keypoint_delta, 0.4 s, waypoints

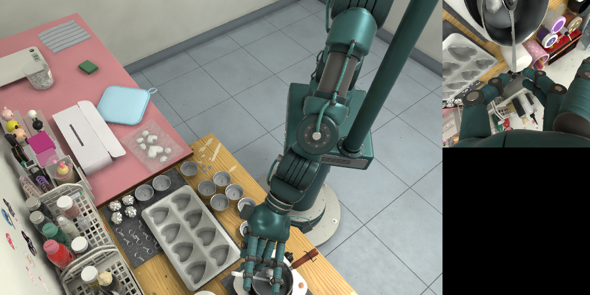R 62 800 278, -40 77 -50, 19 -46 -87, 20, tips 0 -20 144, 35 99 133, 12 18 147, -12 18 147, -35 99 133. Camera 960, 0 80 60, 100 0 0

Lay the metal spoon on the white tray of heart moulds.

R485539481501498495499502503t500500500i500504496m500500500r500500500l500504496
